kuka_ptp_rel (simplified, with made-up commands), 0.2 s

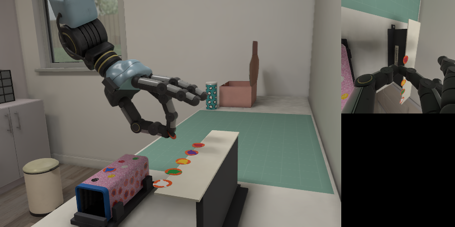R joints 36 46 11 110 104 -54 -31, 531 -465 180, -27 -65 -71, -29 -65 70, 0, tips 0 -10 175, 30 98 175, 0 7 178, -30 99 175. Torso joints 572. Camera -75 -464 341, 98 -2 -22, -3 -100 -4

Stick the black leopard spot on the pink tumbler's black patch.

PTP_REL {A1 0.40, A2 -2.12, A3 1.91, A4 4.27, A5 1.98, A6 2.50, A7 1.27}
SET_index({index_x 0.0, index_y -1.9, index_z 1.0})
